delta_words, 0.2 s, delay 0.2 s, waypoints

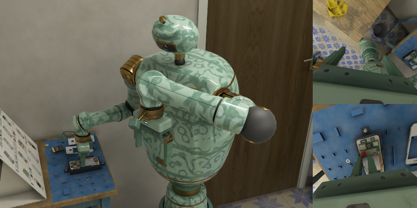R -339 1031 1445, -9 100 -3, -30 0 96, 16. L -15 638 952, 0 100 0, -69 0 72, 110. Base. Camera 1074, 0 45 89, 100 1 0

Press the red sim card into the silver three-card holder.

R left 2 up 7 near 1 tipright 1 open 1 L near 1 tipaway 0 B500500500
